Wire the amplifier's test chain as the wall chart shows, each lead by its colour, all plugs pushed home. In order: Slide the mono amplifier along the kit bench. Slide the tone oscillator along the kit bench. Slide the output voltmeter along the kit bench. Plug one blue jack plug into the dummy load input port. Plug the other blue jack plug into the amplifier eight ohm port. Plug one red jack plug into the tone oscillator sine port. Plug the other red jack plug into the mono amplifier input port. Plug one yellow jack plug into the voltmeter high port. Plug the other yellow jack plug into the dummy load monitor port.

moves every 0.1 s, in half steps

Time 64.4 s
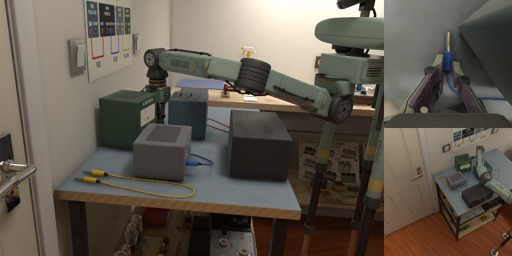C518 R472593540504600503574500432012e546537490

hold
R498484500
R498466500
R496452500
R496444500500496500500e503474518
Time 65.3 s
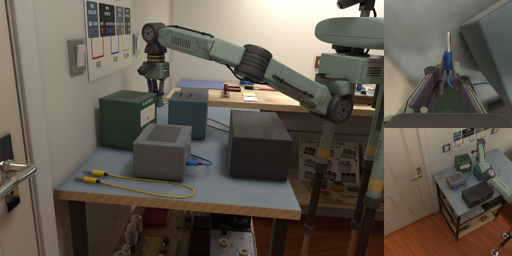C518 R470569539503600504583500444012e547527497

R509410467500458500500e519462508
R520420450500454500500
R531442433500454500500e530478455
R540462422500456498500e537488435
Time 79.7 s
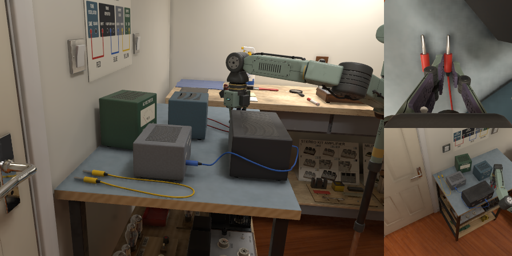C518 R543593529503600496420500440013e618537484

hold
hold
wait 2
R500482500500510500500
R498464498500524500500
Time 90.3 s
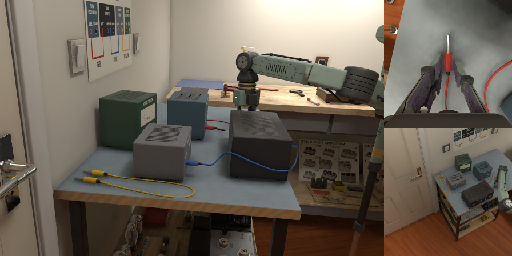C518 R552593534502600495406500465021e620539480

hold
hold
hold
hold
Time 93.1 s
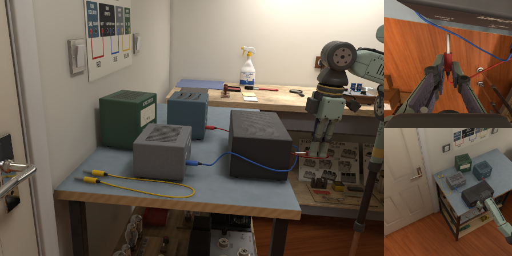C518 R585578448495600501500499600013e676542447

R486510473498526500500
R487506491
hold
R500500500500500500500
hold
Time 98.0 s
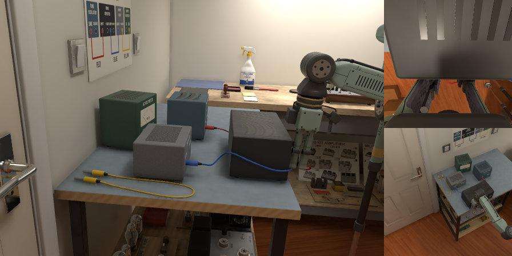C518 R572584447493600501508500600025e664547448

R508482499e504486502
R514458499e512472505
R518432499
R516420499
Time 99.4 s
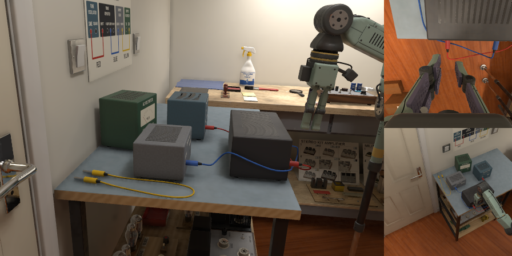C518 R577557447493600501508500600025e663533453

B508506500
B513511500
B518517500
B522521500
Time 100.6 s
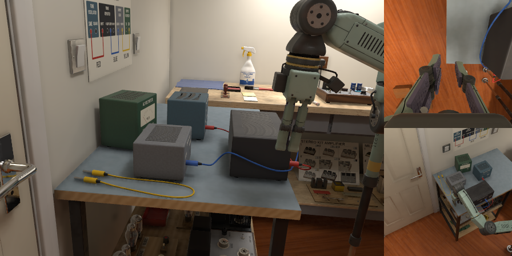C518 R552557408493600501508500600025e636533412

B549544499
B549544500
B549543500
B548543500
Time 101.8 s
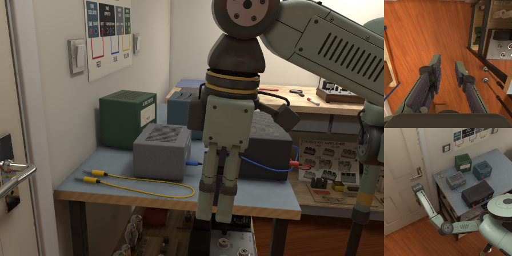C518 R509557344493600501508500600025e595533350

B520517500
B514512500
B509508500
hold
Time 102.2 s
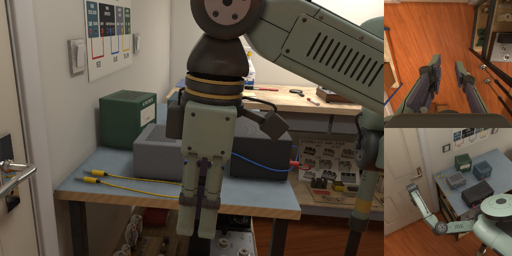C518 R504557336493600501508500600025e590533343

hold
hold
hold
hold
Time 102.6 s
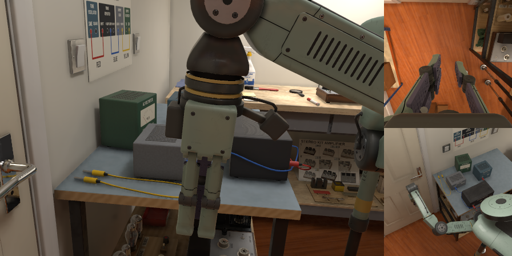C518 R504557337493600501508500600025e591533343

hold
hold
R491502517500502500503
R479506536500504500500
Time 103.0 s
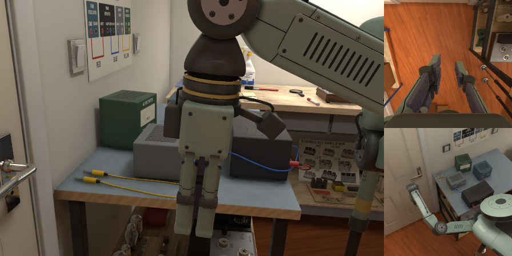C518 R504557337493600501509500600025e590533343

R465512561500506500500
R454516578500506502500e463504511
R449518589500506502500e457496518
R448518593500506500500
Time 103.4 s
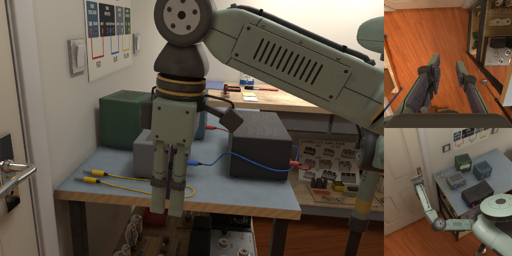C518 R493561355493600501514500599028e583533346

R447518591500508500500
R446520595500508502500e444504527
R448520593500508502500e446502529
R449516591502508502500e445502533
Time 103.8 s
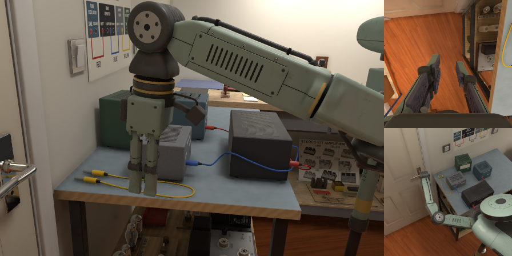C518 R482565375493600501519500598028e571534351

R446518595502508502500e439506539
R446520593500508502500e439506543
R447518591500506502500e440506547
R446518593500506502500e440506553
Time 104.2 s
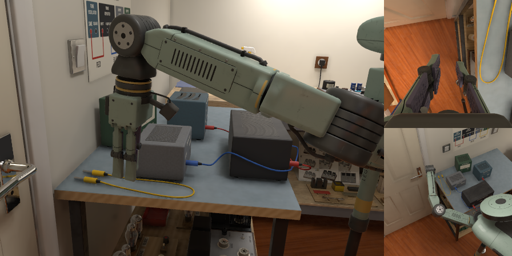C518 R471569395492600502524500597028e557535361

R447518591500508502500e444508555
R448518595500508502500e443508561
R447518591500508502500e447508565
R446518593500508504500e448510571
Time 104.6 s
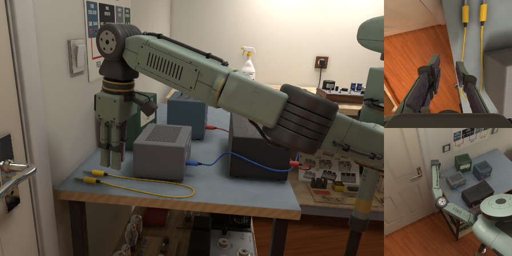C518 R459573415492600503530500595028e545536375

R448518593500508504500e450508576
R447516591500506502500
R453514582500506502500
R460516570500506502500
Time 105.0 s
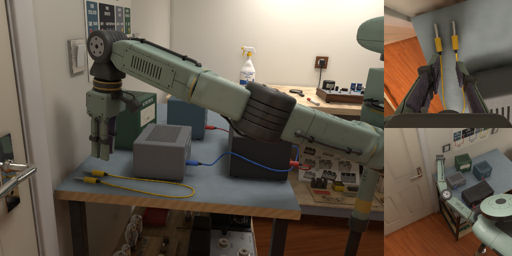C518 R449576433491600503535500594028e534539393

R472516545
R484514527500502502500
R493510511
hold
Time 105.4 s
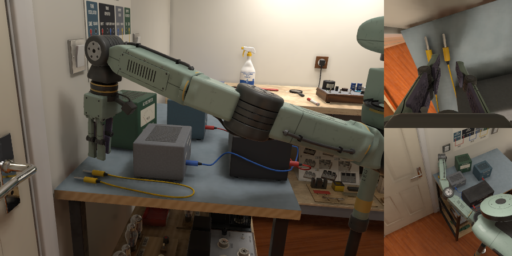C518 R446579438491600503536500593028e531541400

hold
hold
R500514500502492502500
R498532498502484502500
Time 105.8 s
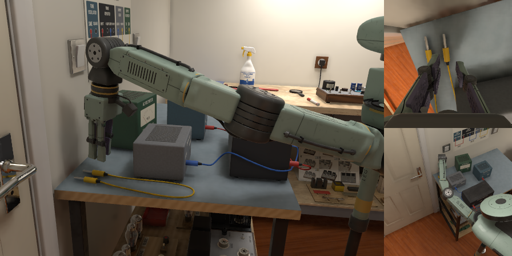C518 R446581438490599504532500595028e531541399

R498544496500482500500e501514486
R498546498500484500500e499512488
R500540500500490500500
R500532500
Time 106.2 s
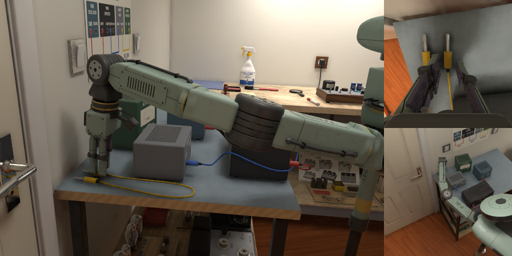C518 R446590438490599502523500597028e531545396

R500522500502498500500
R500512500
R500506498
hold
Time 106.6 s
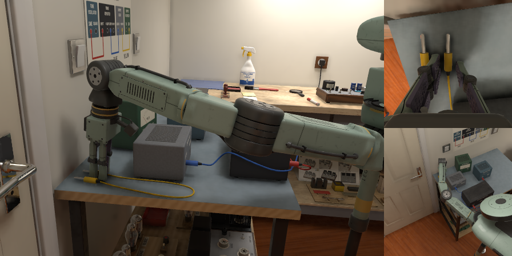C518 R445592438490599503522499597028e531547395

hold
R500500500500500500472
hold
hold
hold
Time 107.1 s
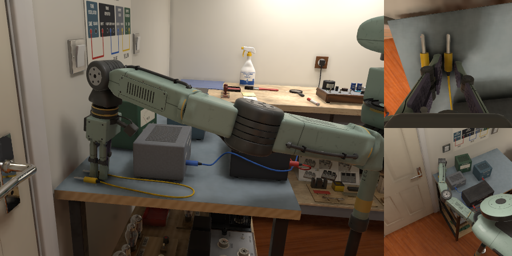C518 R445592438490599503522499597017e531547395

hold
hold
hold
hold
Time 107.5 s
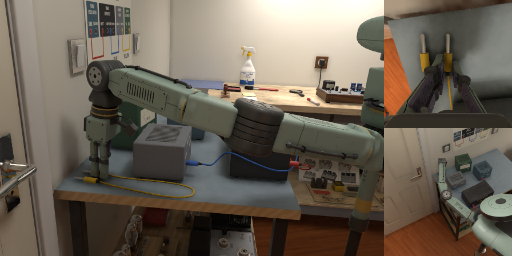C518 R445592438490599503522499597013e531547395

hold
hold
R502480504500504500500
R505456510500510500500
R510430519500520500500
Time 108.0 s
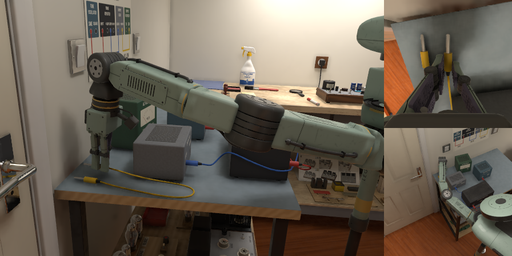C518 R446586439490599504527499596013e531545396

R514418529502530500500
R520412545502542500500e503458536
R523414554502548498500e504458548
R525418558502548498500e501462554
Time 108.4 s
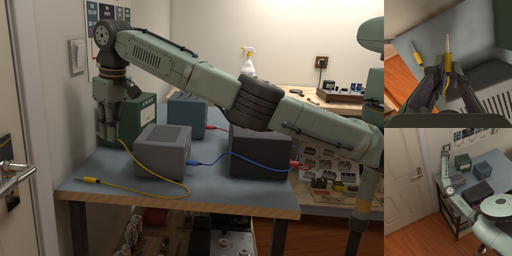C518 R450568449492599508555498583013e532537403

R527422560502546498500e501466558
R529428564502542498500e503468562
R532436570502538498500e507472564
R539444577502534498500
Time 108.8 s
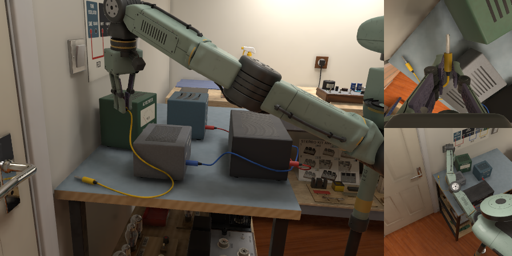C518 R457553463496599511578495563013e532530416

R545456581500526498500
R553470582
R561484577502498498500
R570500570504484498500e504494474
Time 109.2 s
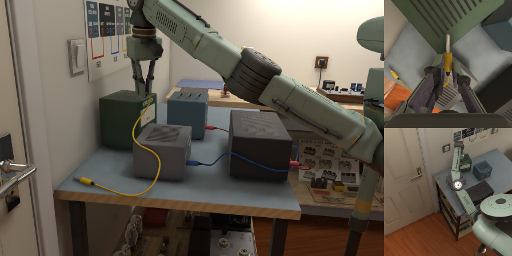C518 R469548480498599512581495558013e533527422

R573518562504470498500e501498462
R575538554502460498500e500506456
R570552544504454496500e499510458
R565568539504450496500e497516460
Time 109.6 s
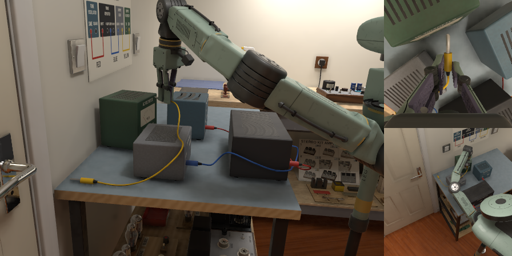C518 R483554490495599512564494576013e534527414

R555578534504452496500e495518468
R543590531504456498500e492524477
R526594524504460498500e491528483
R502588520504470498500e488532495
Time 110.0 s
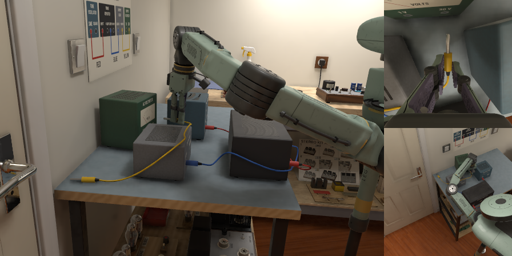C518 R492575497492599512534491594013e533532409

R481572516502480498500e487530507
R473552512
R475528510502496500500
R484510505
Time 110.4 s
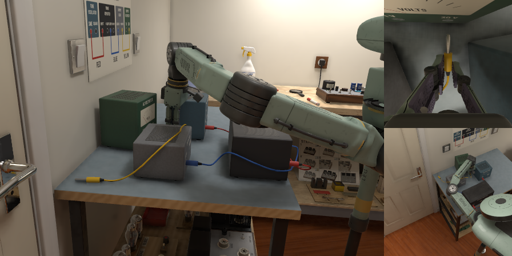C518 R487584500493599513528490596013e530537411

hold
hold
hold
R498500500
R494500500
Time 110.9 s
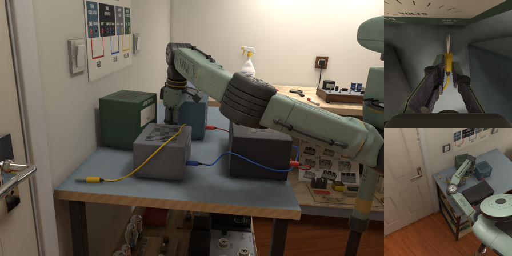C518 R487584500492599513528490596013e530538411

R490500503500498502500
R490500503
R490500503500500500500
R490500503
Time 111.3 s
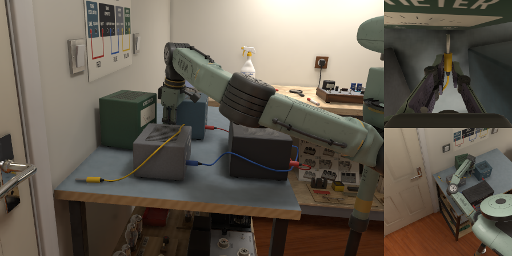C518 R485584500492599513527490596013e530538413

R490500503
R490500503
R490500503
R490500503
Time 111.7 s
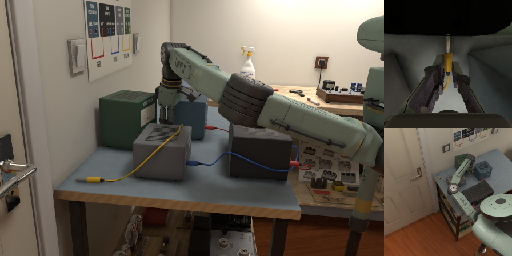C518 R482584501492599513527490596013e529539414

R490500503
R490500503
R490500503
R490500503
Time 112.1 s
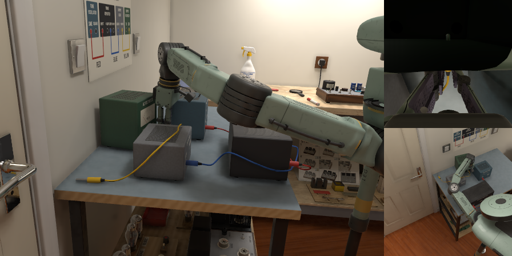C518 R481584502492599513527490596013e529539416

R490500503
hold
hold
hold
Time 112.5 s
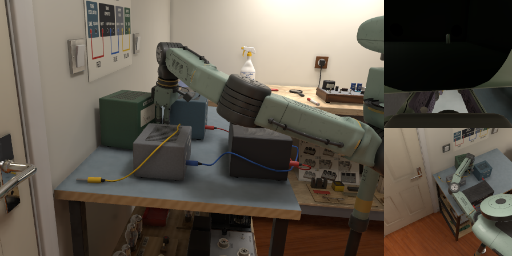C518 R480584502492599513527490596013e529539417

R498500500503498508500
R498500500503498516500
R500498498505498518500e508486471
R500498500505498518500
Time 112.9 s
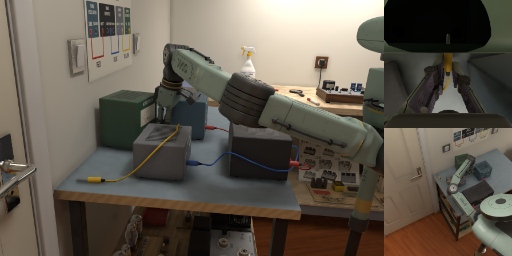C518 R480585502483597515527490596013e530538413

R500498500
hold
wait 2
R498500500
R494500500
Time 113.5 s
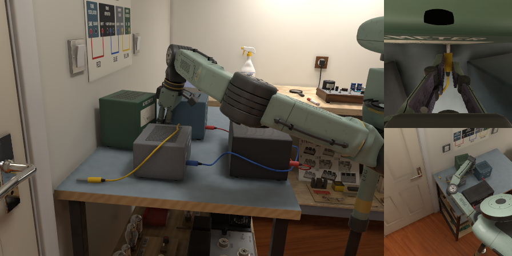C518 R480585502480597516527490596013e530537411

R480500506500496500500
R467500511500494500500
R467502511
R474502506
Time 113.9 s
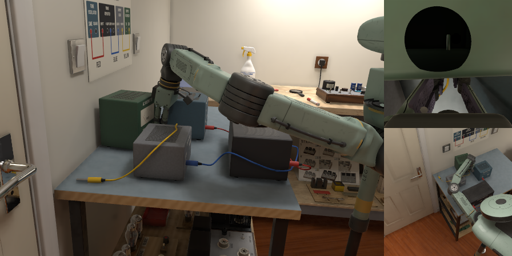C518 R476584504482597515525490596013e529538415

R486502501
hold
hold
R494502499
R498502498500498502512
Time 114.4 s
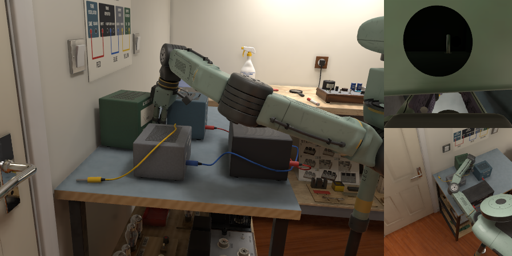C518 R476584504481597515525490596013e529539416

hold
R500502498
hold
hold
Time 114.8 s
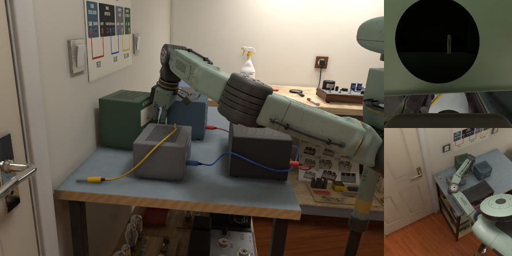C518 R475585503480597515524490596025e529538415

R500500500
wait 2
R506486496500500500503
R513468491500500500503e509478489
R515446483500498498500e509474491
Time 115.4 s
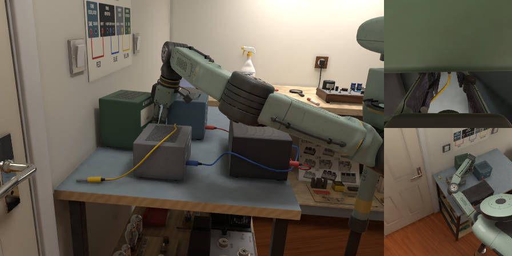C518 R477582502480597515524490597028e530536414

R510428471498496498500e505484494
R496424448496494494500
R484428427496492494500
R475444412496490494500
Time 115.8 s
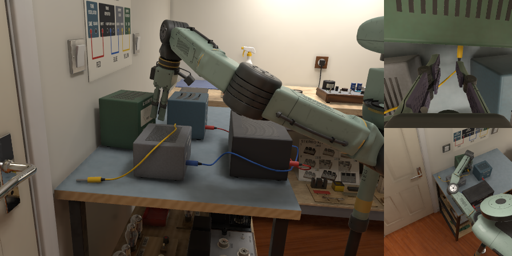C518 R476566492482598512520491598028e532532411

R468462400494490495500
R459484399493490493500e511492467
R451496398496488494500e507496469
R447508398496488494500e504506474
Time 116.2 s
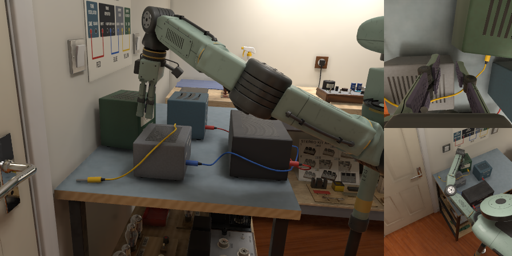C518 R469561474486599508513494599028e534530403

R446518400496490494500e500512480
R446528404496490494500e499516484
R448534408496488494500e495518490
R450540408496488494500
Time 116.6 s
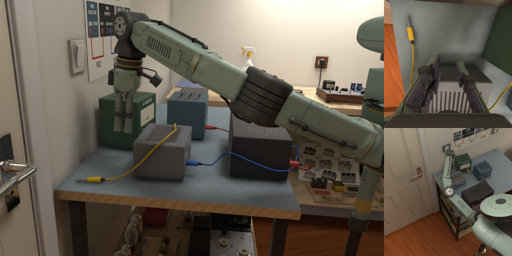C518 R457566450490599504504496600028e534534400

R452542412496490496500
R457544421496490496500e494518500
R464540435496492496500e495512506
R476532456498494498500
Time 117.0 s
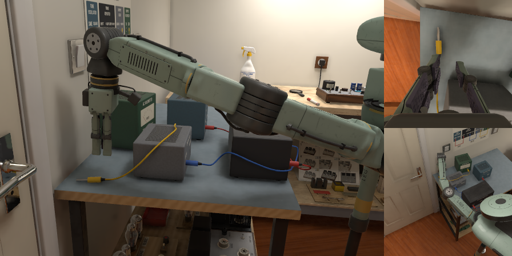C518 R447575433494600501497499600028e532538400

R486526473498496500500
R493516489
hold
hold
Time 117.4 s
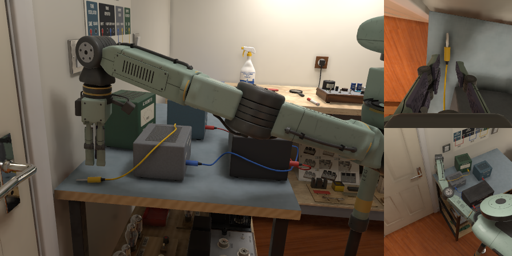C518 R445579430494600500495499600028e532540400

hold
R500516498
R498532498500502498500
R498544498
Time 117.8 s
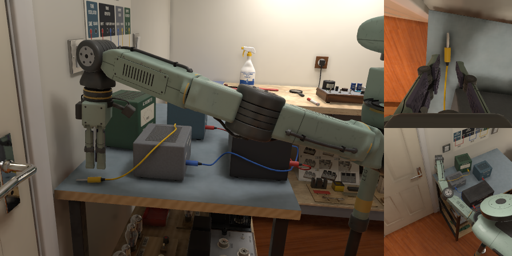C518 R446581429494600500495500600028e531541399

R498546500500504500500
R500540498498502500500
R500532498
R500522500500500500500
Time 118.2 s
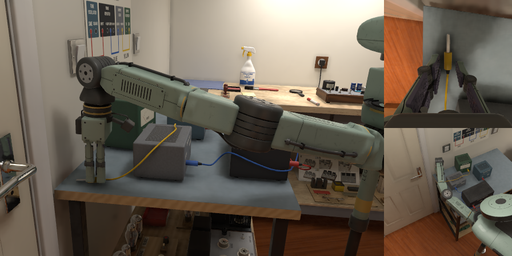C518 R445591429495600499497500600028e531546397

R500514500
hold
hold
R500500500500500500472
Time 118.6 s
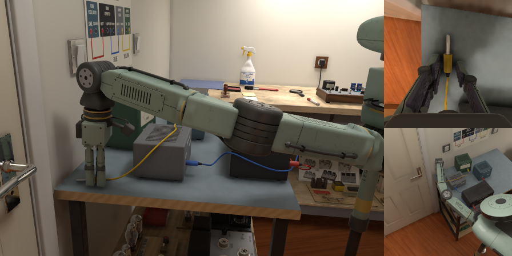C518 R445593429495600500497500600028e531547396

hold
hold
hold
hold
